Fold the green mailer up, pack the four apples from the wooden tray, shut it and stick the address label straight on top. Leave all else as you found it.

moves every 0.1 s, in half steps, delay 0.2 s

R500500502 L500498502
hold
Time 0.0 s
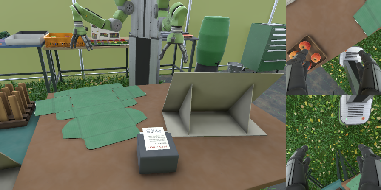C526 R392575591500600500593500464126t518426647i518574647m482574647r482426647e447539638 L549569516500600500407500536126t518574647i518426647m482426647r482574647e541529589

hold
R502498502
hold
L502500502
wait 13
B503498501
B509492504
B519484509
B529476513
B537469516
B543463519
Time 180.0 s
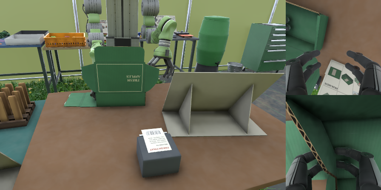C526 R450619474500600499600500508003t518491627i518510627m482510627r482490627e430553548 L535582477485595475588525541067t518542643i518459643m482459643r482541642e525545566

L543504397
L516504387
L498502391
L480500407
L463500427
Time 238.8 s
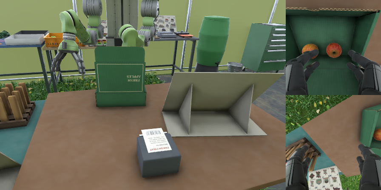C526 R408578476495594467599500486126t518426646i518574646m482574647r482426647e415552567 L485589472502598482600500508077t519546647i518454646m482454646r482546646e502547556

L518480615502514500500
L539498620504518501500
L558500602504518501500
L582506571504518499500
L603508543506518499500
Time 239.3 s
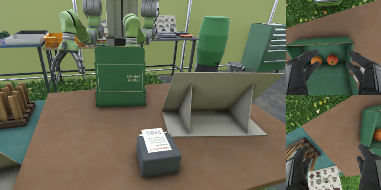C526 R408577477495594467599500486126t518426646i518574646m482574647r482426647e415552567 L491583497499598482600500497077t519546647i518454646m482454646r482546646e508550578

L622510522506518499500
L632512511504518499500
L636512507502518498500
L636510507502518498500
L636508507500518498500
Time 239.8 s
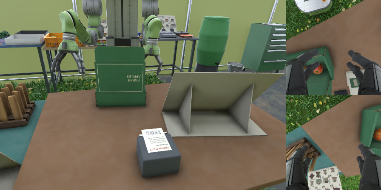C526 R408578476495594467599500486126t518426646i518574646m482574647r482426647e415552567 L522585503497599485598500480077t519546647i518454646m482454646r482546646e517553584

L636510505500518498500
L636510505500518498500
L636508505500518498500
L636508505500518498500
L636508505501518496500
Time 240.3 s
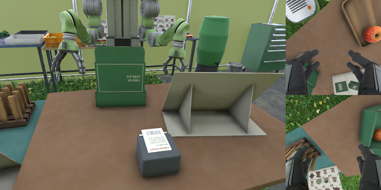C526 R408577476495594466599500486126t518426646i518574646m482574647r482426647e415552567 L557588504494599486593501464077t519546647i518454646m482454646r482546646e530553578

L636510505501518496500
L626508506501516496500
L582504504498510498500
hold
hold
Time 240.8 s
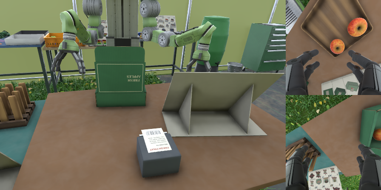C526 R409577476495594466599500486126t518426646i518574646m482574647r482426647e415552567 L589590505492599488587501451077t519546647i518454646m482454646r482546646e547550570

hold
L498496502
hold
L498514500500484500500t500495500i500505500m500505500r500495500
L496540498500456500500
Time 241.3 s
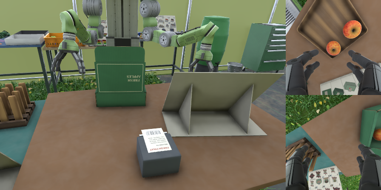C526 R408577476495594466599500486126t518426646i518574646m482574647r482426647e415552567 L589590505493599488587500451077t519546647i518454646m482454646r482546646e547551570

L494558497500452500500i500505500m500505500r500495500
L496560499500472498500t500495500i500505500m500505500r500495500
L498550500i500505500m500505500r500495500
L498540502t500495500i500505500m500505500r500495500
L500528502t500495500i500505500m500505500r500495500
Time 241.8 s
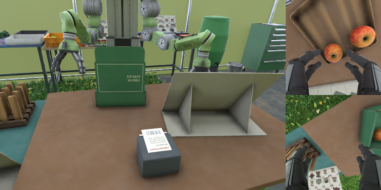C526 R408577476495594466599500485126t518426646i518574646m482574647r482426647e415552567 L589603504497599487597500475063t519539647i518460646m482461646r482539646e544558571

L500516502t500495500i500505500m500505500r500495500
L500508502t500495500i500505500m500505500r500495500
Lt500495500i500505500m500505500r500495500
Lt500495500i500505500m500505500r500495500
L498496502t500494500i500505500m500505500r500495500
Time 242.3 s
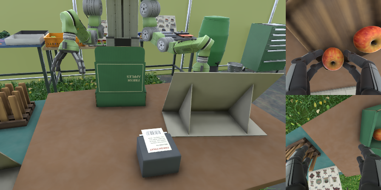C526 R409577476495594466599500485126t518426646i518574646m482574647r482426647e415552567 L589608504497599487597500475049t519532647i518467646m482467647r482533646e544560572

Lt500499500i500499500m500505500r500495500
Li500499500m500501500r500495500
Lt500497499i500503500m500503500r500498500e505506495
Lt500491498i500511498m500509498r500492498
L498490502t500487497i500517496m500517496r500486496
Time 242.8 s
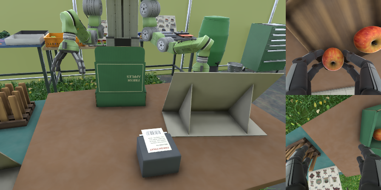C526 R409577476495594466599500485126t518426646i518574646m482574647r482426647e415552567 L589608504497599487597500475046t519530647i518468647m482470647r482528647e544560572

L498478502t500486496i500518495m500519494r500483495
L498460502m500518495
L500444502m500517495r500485496
L500432502
L500424502
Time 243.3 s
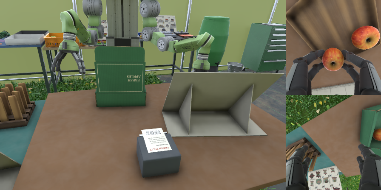C526 R409577476495594466599500485126t518426646i518574646m482574647r482426647e415552567 L589599504497599487597499475041t519527647i518470646m482472646r482527646e544557571

L498436502
L498466502
hold
hold
L445496491500496502500e471510502
